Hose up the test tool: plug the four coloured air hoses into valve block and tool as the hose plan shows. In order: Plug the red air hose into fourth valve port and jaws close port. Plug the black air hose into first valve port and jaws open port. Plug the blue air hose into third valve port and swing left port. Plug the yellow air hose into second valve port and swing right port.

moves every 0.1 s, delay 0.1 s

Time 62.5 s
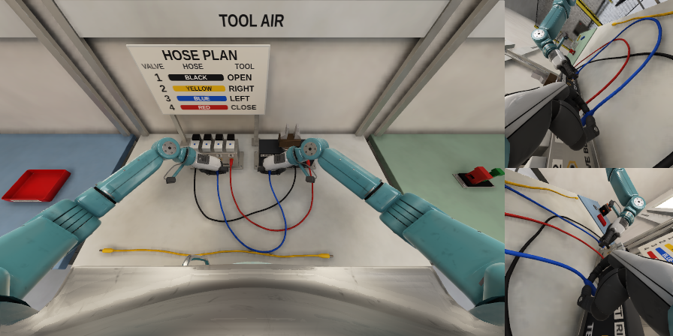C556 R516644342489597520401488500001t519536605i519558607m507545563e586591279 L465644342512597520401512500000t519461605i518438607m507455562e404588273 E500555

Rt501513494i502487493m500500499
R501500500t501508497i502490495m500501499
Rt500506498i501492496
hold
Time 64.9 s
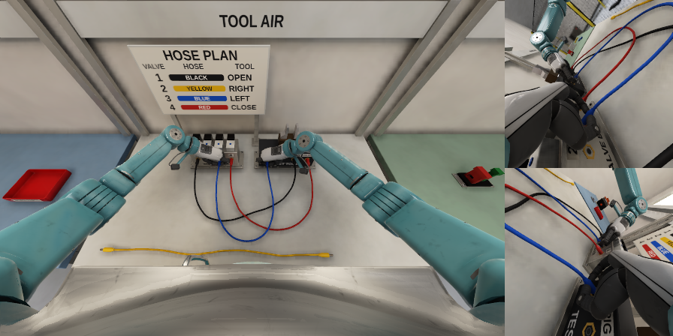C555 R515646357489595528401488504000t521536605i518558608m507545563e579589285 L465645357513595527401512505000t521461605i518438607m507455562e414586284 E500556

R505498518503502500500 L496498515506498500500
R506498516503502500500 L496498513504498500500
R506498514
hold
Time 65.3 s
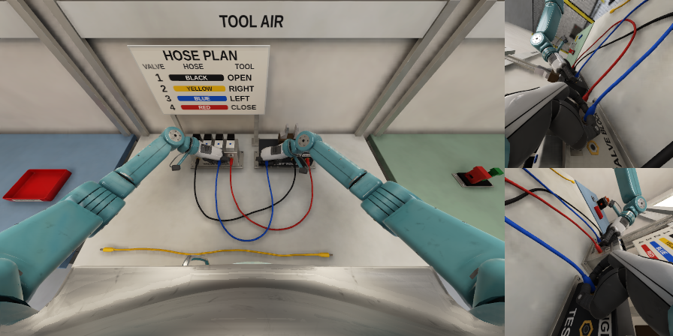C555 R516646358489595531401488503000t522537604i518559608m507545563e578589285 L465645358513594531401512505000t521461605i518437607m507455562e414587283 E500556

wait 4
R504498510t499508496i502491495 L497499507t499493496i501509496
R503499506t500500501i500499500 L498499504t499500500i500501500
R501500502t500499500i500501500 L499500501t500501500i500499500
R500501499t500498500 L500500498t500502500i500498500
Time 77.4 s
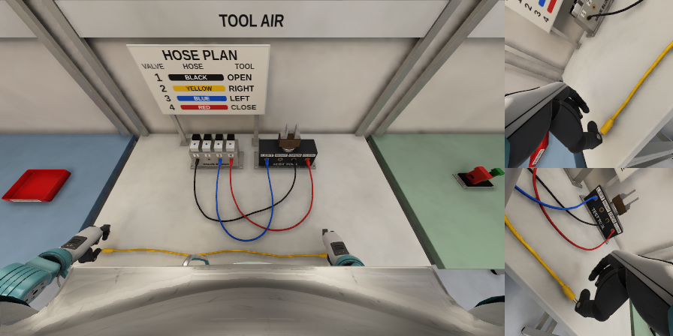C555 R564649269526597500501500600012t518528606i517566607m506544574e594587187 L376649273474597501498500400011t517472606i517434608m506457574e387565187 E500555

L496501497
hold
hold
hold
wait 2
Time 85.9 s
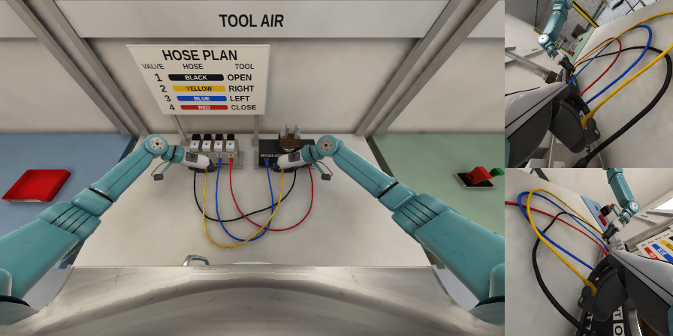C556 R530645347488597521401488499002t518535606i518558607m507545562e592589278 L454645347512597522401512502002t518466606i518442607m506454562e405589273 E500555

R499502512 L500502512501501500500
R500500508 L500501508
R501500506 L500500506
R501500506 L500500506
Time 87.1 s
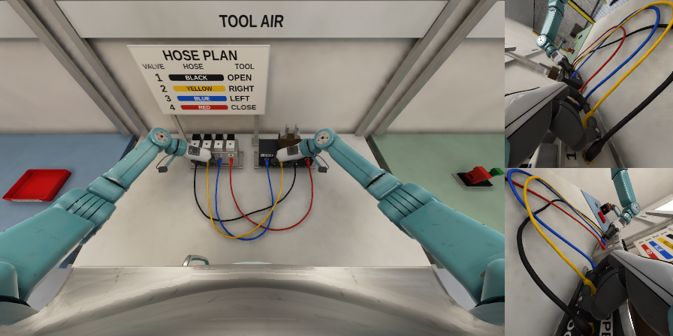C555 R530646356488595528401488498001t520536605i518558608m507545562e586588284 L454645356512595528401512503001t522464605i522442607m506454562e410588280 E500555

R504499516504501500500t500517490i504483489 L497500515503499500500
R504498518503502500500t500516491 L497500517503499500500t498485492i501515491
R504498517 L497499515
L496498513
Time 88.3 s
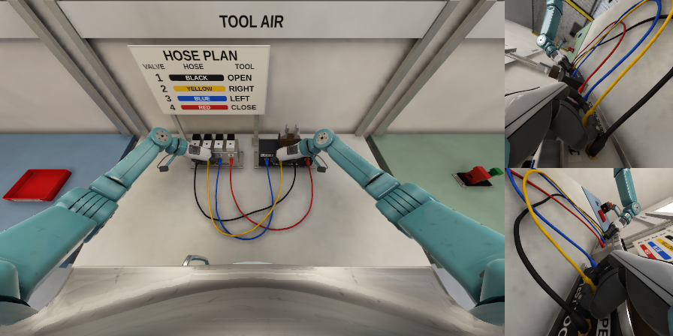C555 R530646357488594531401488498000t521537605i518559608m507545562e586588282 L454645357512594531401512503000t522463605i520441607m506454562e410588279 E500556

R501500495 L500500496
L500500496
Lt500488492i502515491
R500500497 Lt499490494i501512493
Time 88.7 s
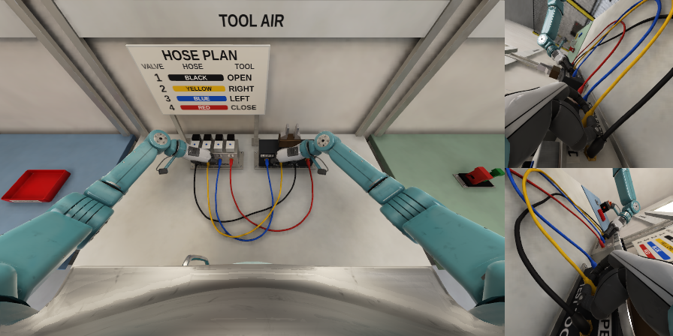C556 R530646356489594532401488499000t520537605i518559608m507545562e588589280 L454645355512594532401512502000t520463605i519441607m506454562e409589276 E500555

Lt500489493i502514492
Lt500486492i503515491
Lt501486491i504516490
Li503516490
hold
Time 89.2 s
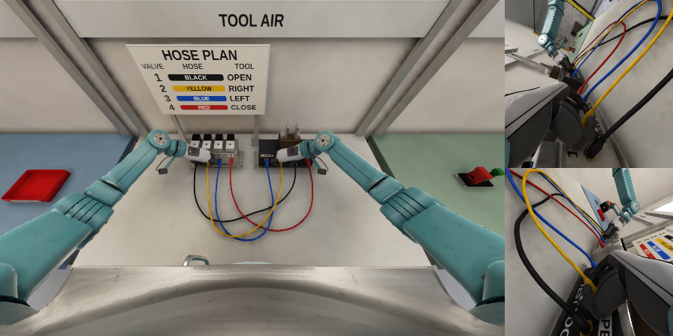C556 R530646356489594531401488499000t519537605i518559608m507545562e588589280 L454646355512594531401512502000t520463605i518441607m506454562e409589276 E500556

hold
R501500498t501508496i502490495 L500500499t501492496i502509496
R501500500t500501500i500499500 L500500500t500500501i500501500
Rt500499500i500501500 Lt500501500i500499500
R501499500t500498500 L500499500t500502500i500499500
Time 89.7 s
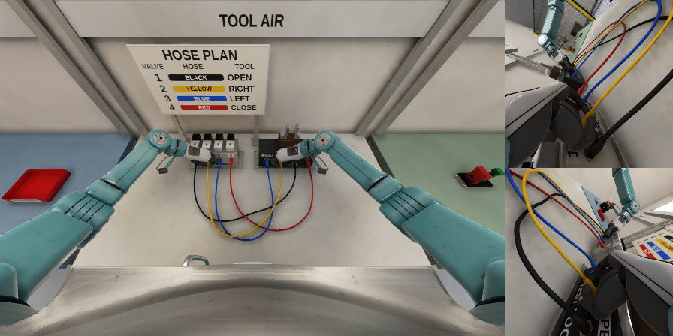C555 R530646356488594531401488499003t519535606i518561609m507545562e587588281 L454645356512594531401512503002t520464606i518440608m506454562e409589277 E500556

R500489498t500498500i500501499 L500492499t500502499i500498499
R502478494500501500500t500497501i500502499 L498482496500499500500t500503500i500498499
R513472487501504500500t499491502i499508499m500499504 L494473490500496500500t498509500i498491499m500501504
R525472481500508500500t498491500i499508499m500498507 L489471484500493500500t498509502i499492500m500501506
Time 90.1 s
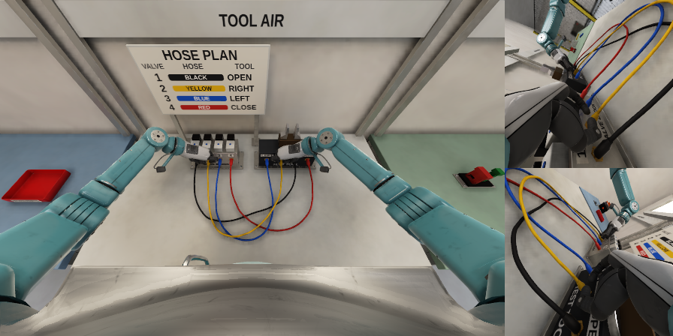C556 R534637352490594532401489503011t519530607i517566608m507545565e594587278 L452637353510594532401511499011t519471606i517434607m506455565e404588274 E500555

R534477478500511501500t498493500m500498507 L481476479500491500500
R539483476500512501500m500499507 L475482476500489500500t499503500m500500506
R542487475500512500500i500501500m500500505 L471486475500487499500m500500505
R542487475500512500500 L471486474500487499500m500501505
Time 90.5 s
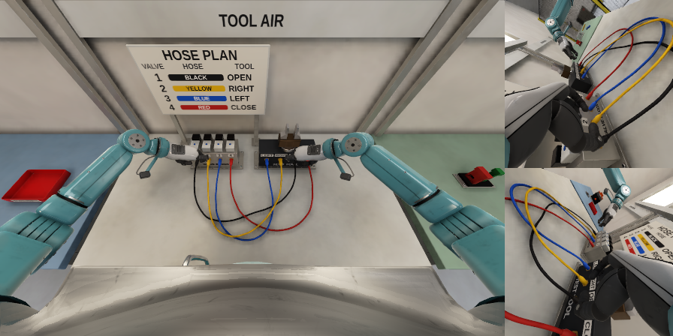C556 R549630344495594534402488518016t517525606i517569607m507543572e611583264 L443630344506594533402512484017t518475606i517431607m506456571e391585261 E500556

R542487476499512500500 L472486474500487500500t499501500
R542486476499512500500m500500501e534471467 L472486475500487500500
R542486476500513500500e533465467 L471486475500487500500m500500501
R541487477500512500500 L472487476500488500500
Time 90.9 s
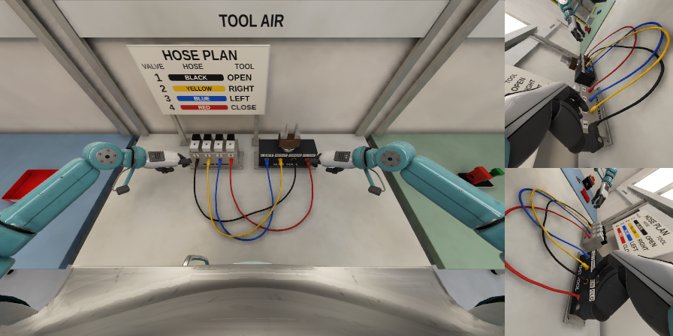C555 R569623332502594534408488538017t517525606i517570607m507543574e626572250 L429623332498594534408512463017t517476606i517431607m506456574e378577246 E500555

R534490480500510500500 L477489479499490500500e478469476
R525492486500508500500 L483491485499492500500
R514496493 L491495493
R505498498 L497499498500499500500
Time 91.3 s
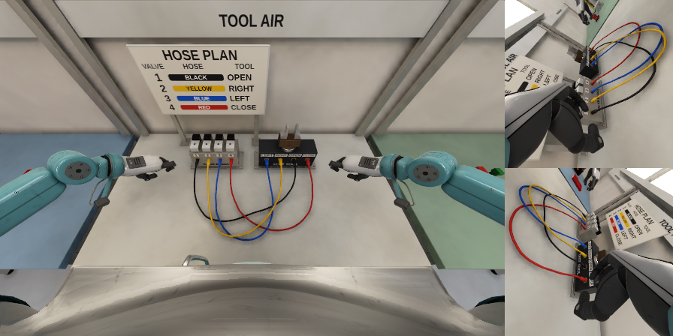C555 R578620327505594534412488546017t517525606i517570607m507543574e632559242 L423620327495594533412512455017t517476606i517431607m506456574e372567239 E500555

hold
hold
hold
hold
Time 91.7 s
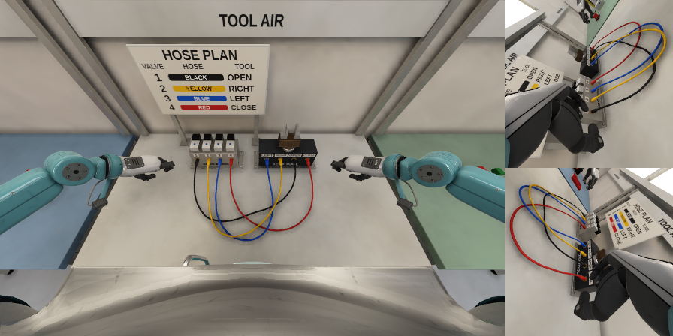C555 R578620327505594533412488546017t517525606i517570607m507543574e633559242 L423620327496594533412512455017t517476606i517431607m506456574e372567239 E500556

hold
hold
hold
hold
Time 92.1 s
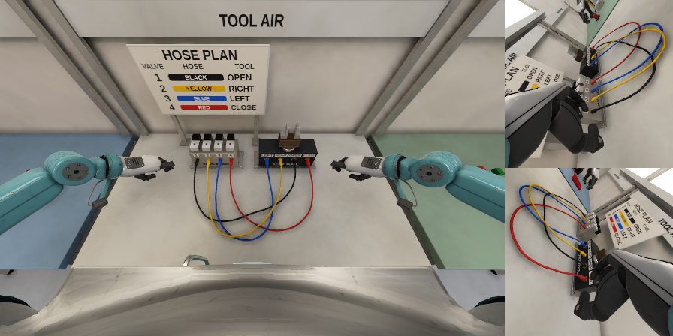C555 R578620327505594533412488546017t517525606i517570607m507543574e633559242 L423620327495594533412512455017t517476606i517431607m506456574e372567239 E500556

hold
hold
hold
hold
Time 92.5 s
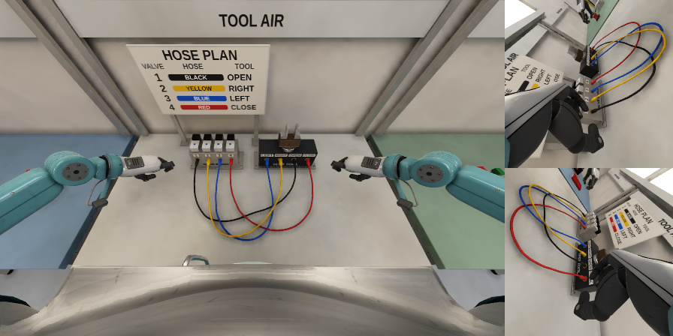C555 R578620327505594533412488546017t517525606i517570607m507543574e633559242 L423620327496594533412512455017t517476606i517431607m506456574e372567239 E500556

done
